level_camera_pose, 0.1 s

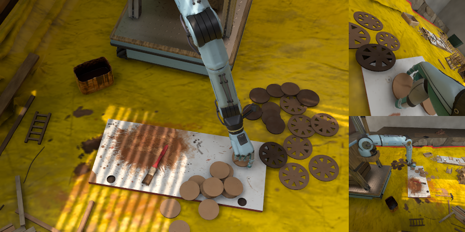R 280 1641 941, 0 100 0, 48 0 -88, 54, tips 15 -1 125, 15 92 126, 6 44 65, -10 41 58, -21 41 53. Camera 1680, 0 82 57, 100 0 0
R570910485500600500548500412054t500500500i500500500m500500500r500500500l500500500

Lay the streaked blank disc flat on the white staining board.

R564902486500600499548500412038t500506501i500494501
